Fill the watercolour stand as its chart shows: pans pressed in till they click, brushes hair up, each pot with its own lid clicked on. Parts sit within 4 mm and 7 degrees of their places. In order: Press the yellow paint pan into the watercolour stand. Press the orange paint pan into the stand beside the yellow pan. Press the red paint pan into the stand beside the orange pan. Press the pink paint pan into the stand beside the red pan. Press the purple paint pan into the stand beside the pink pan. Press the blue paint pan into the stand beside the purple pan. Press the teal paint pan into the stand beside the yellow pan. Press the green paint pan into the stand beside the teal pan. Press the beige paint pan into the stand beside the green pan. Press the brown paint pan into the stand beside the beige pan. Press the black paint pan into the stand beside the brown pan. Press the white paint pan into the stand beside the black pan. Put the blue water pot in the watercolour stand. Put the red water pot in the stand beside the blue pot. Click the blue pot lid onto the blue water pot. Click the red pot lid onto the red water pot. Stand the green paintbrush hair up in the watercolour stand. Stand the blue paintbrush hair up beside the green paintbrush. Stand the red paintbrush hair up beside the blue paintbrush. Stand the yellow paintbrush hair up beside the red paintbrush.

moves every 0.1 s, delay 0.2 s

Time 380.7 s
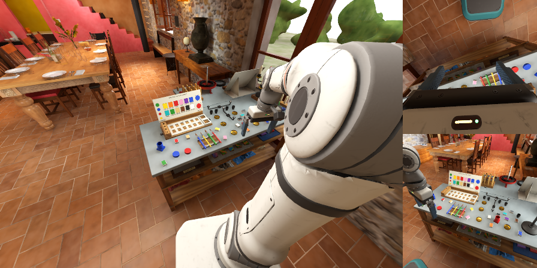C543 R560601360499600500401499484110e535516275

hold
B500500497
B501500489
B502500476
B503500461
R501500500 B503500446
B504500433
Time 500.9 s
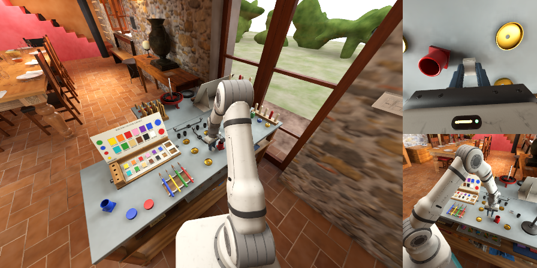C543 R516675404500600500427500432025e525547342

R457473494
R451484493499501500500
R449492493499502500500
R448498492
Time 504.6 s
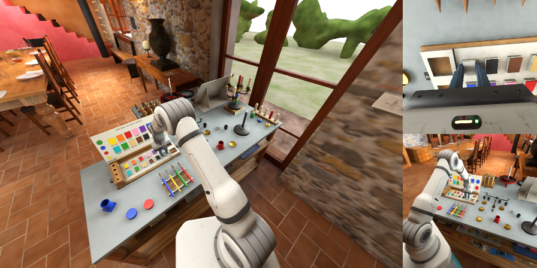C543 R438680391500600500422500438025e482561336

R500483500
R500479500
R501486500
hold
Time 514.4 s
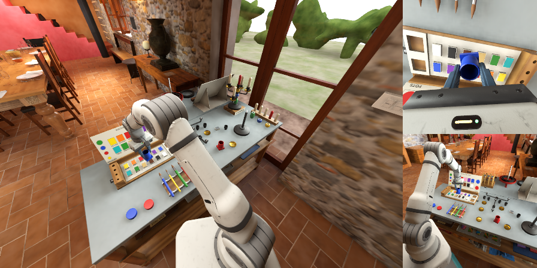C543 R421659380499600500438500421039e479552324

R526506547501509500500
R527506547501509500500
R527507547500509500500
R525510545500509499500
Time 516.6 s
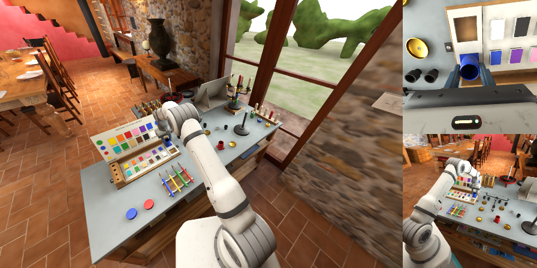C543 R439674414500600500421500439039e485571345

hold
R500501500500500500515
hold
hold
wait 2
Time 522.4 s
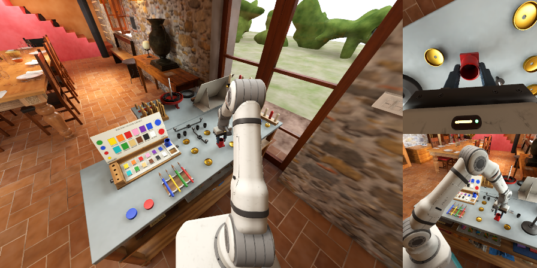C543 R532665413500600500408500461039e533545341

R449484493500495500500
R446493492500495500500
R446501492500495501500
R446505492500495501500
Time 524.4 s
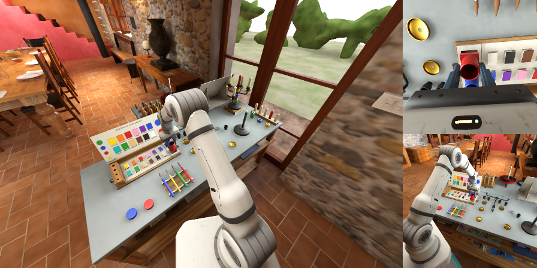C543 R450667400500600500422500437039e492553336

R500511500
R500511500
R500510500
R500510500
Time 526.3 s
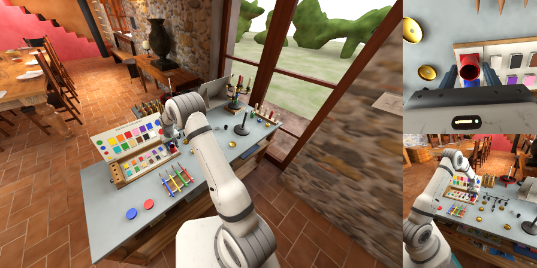C543 R450674400500600500421500438054e490557339

R497457490
R492455479500500500512
R486464465
R483477453
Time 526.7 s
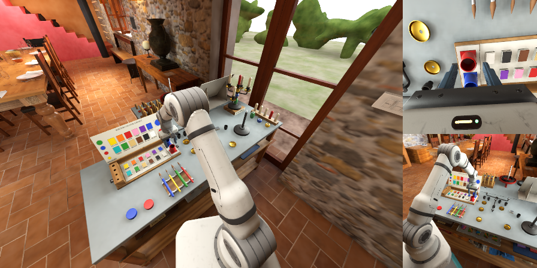C543 R449659396500600500421500438055e493548332

R480491446
R479500445500499500500
R479506445
R480510445
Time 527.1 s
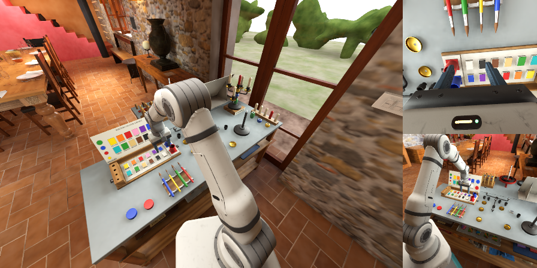C543 R441654376500600501422500438066e491539319

R480511446
R480512446
R479512446
R479513445
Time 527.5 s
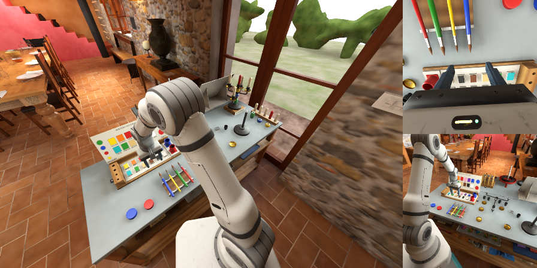C543 R434658353500600501422501438066e487536309

R479513446
R480512446
R480512446
R480513446499500501500
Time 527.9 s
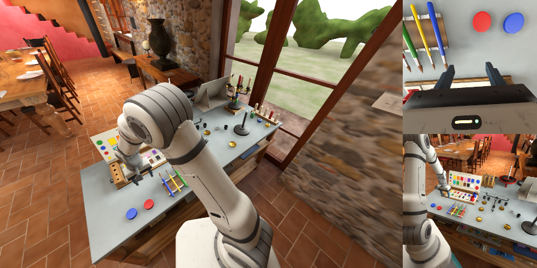C543 R425663331501600501422501438066e481536300

R480515446
R480515449
R485515463
R492515479
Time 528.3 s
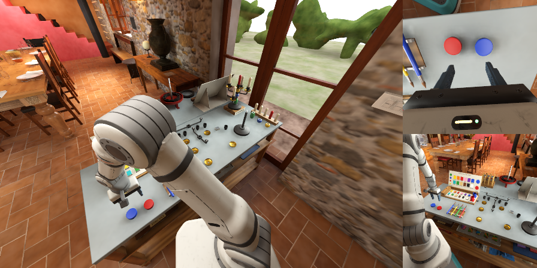C543 R417669309500600500422500438066e474538290

R497509492
hold
R500500500
hold
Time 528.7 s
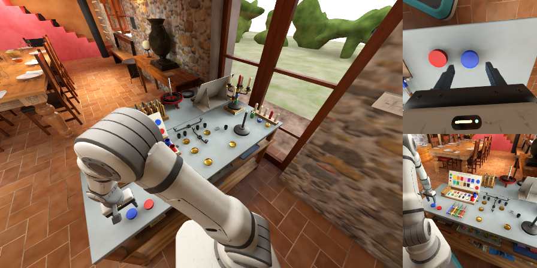C543 R415673303500600500422500438066e470540288

hold
hold
R500506500
R500514500
R500522500
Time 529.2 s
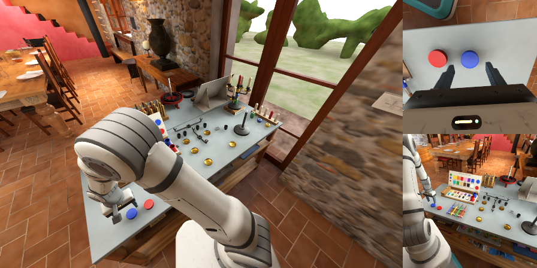C543 R415673303500600500422500438066e470541288

R500525500
R500521500
R500514500
R501506500
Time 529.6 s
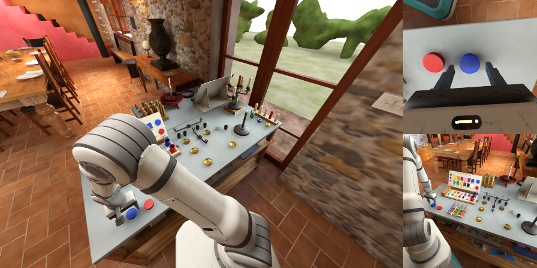C543 R415681303500600500422500438066e466545290

R501502500
hold
R500499500500500500460
R500499500500500500460
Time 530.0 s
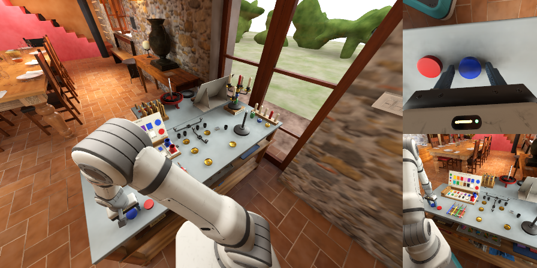C543 R416685303500600500422500438066e464547290

R500500500500500500460
R500500500500500500460
R500500500500500500460
R500500500500500500490
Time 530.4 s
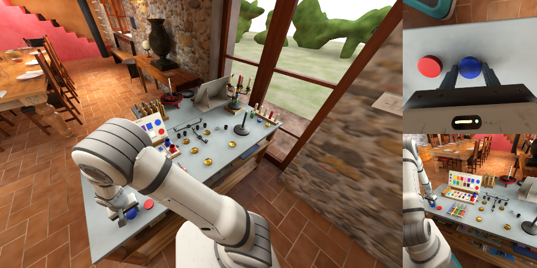C543 R416685303500600500422500438047e464547290

R500500500500500500490
R500500500500500500490
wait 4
R500486500
R500471501
R502457508
R505453518
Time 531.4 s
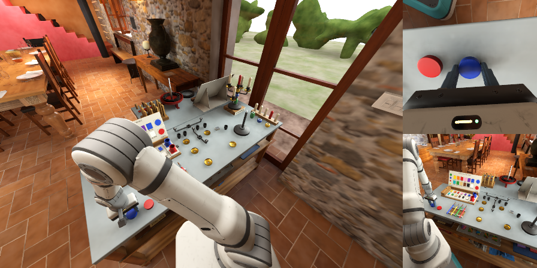C543 R416681303500600500422500438046e467544289

R508458532
R510467544
R511479552
R513487555
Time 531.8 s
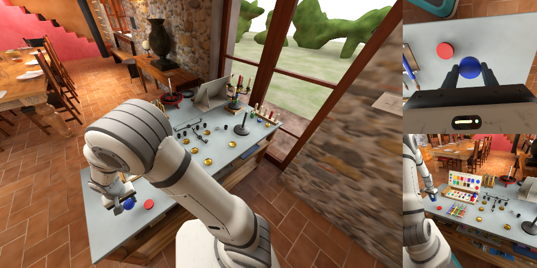C543 R418664312500600500422499438046e478536293

R513493556
R513497556
R513500556
R513501556
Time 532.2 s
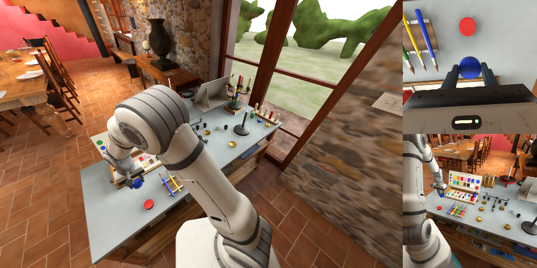C543 R422659335500600499422499438046e482537303

R513501557
R513502557
R513502557
R513501556
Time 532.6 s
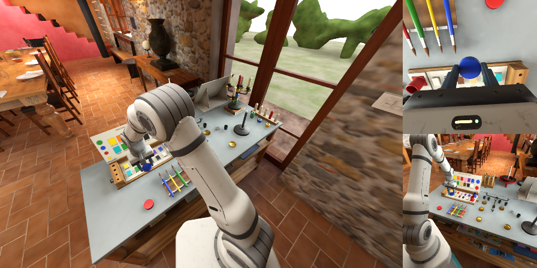C543 R427659355500600499422499438046e483540312

R513501556
R513501556
R513501557
R513501557501500499500
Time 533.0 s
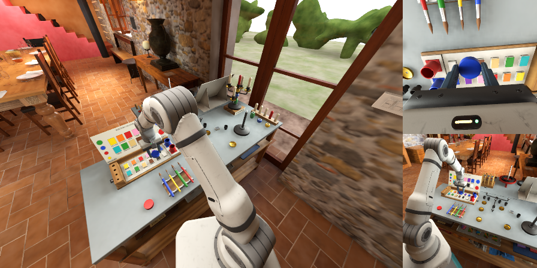C543 R432660381500600499422499437046e485549327

R513503556
R512506553
R510509540
R506510524
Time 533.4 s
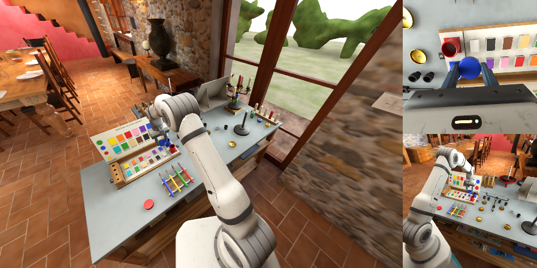C543 R437661405500600500422500437046e486561339

R502507509
hold
hold
hold
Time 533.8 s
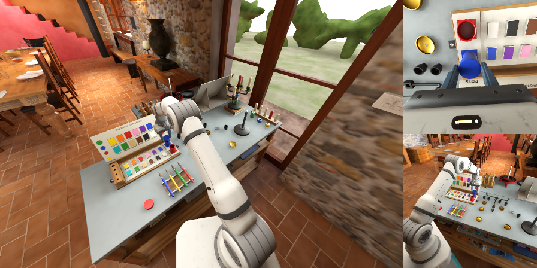C543 R439664414500600500422500437046e486566343

hold
R500504500
R500508500
R500510500
R500509499
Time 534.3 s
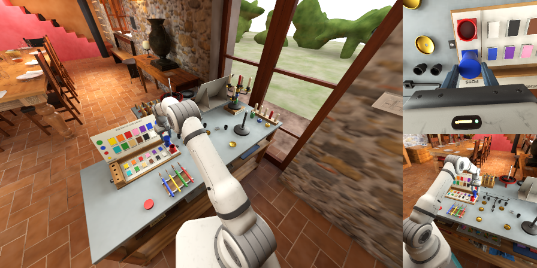C543 R439666414500600500422500437046e486567344

hold
hold
hold
R500500500
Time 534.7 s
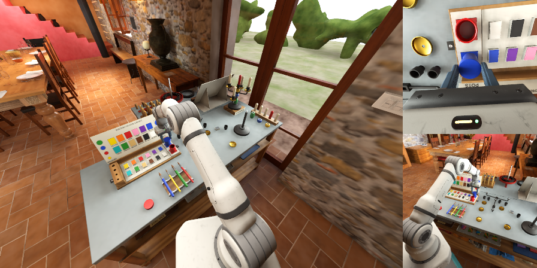C543 R439668414500600500422500437046e486568344

hold
R500504500
R500508500
R500514500
R500516500
R500516499
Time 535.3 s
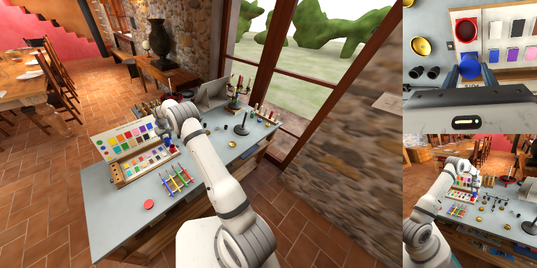C543 R439670414500600500422500437046e485569345

R500515499
R500509499
R500503499
R500498499
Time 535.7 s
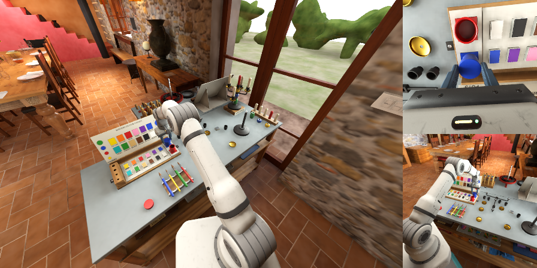C543 R439671414499600501422500437046e485569345

R500494499
R500493500
hold
hold
